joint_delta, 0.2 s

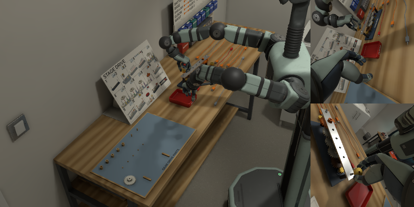R joints 106 14 7 36 -36 -111 -144, 538 -288 125, 0 0 -100, -100 10 0, 18, tips 12 22 104, 20 53 105, 5 53 105, -8 36 47. L joints 122 19 54 102 25 -10 -62, 495 -21 137, 0 0 -100, -46 89 0, 36, tips 13 -15 104, 20 -63 105, 6 -64 105, -9 -34 56. Torso joints 745. Base. Camera 450 1387 1203, 12 -78 -62, -99 -11 -7

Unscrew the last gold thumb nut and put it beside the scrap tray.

R573552531624569593635484t501513497i499493498m500495498r500500500 L500500500500500500500501t500500500i500500500m500500500r500500500 B500500500
